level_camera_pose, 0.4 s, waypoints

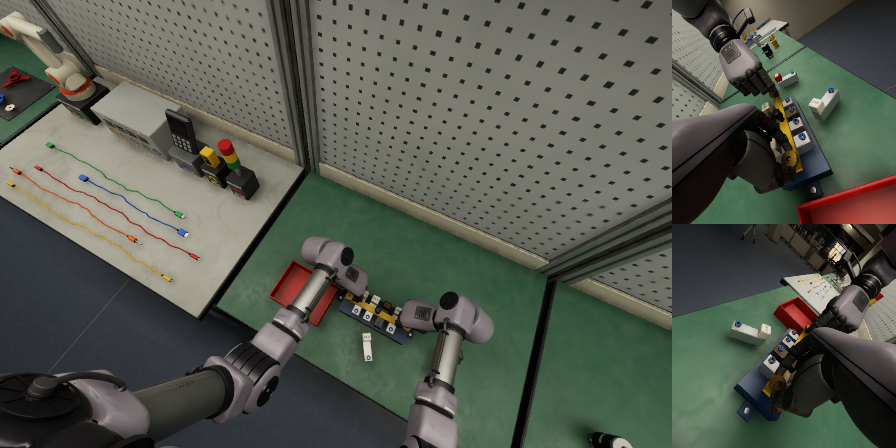R 207 897 116, 1 100 1, -95 0 32, 10, tips 15 28 125, 22 62 125, 5 44 68, -11 40 60, -27 38 55. L 43 897 204, -4 100 -6, -93 -1 36, 9, tips 13 -30 124, 22 -63 125, 5 -44 67, -11 -40 59, -27 -38 54. Base. Camera 1806, 0 90 44, 100 0 0
R552724279501600501405500532010t500500500i500500500m500500500r500500500l500500500 L511724301496600494407499536009t500500500i500500500m500500500r500500500l500500500 B500500500

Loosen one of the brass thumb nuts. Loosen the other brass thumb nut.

R551724279484597517415495448000t501511497i499491497m500500497r500501497l500501498 L510724302508596472411494454000t504490498i500510497m500500496r500499498l500499498
